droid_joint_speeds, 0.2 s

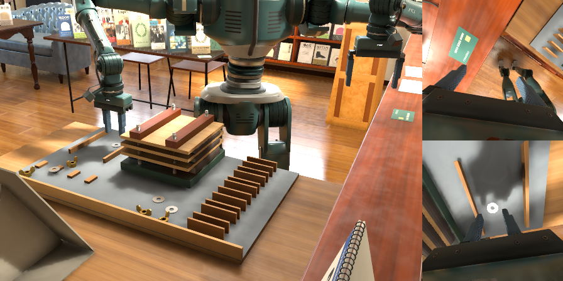R joints 54 103 -91 127 72 -57 -120, 234 -433 65, 0 -1 -100, -51 -86 1, 42. L joints 83 65 -70 118 94 -104 41, 390 286 264, 0 0 -100, -20 -98 0, 110. Torso joints 487. Base. Camera 1495 -231 603, -91 7 -42, 7 100 2

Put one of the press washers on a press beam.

[-0.08, -0.12, -0.09, -0.10, -0.13, 0.14, 0.08, 0.62, 0.00, -0.01, 0.00, -0.01, 0.00, 0.00, 0.00, 0.00, 0.000, 0.000, 0.000, 0.00]
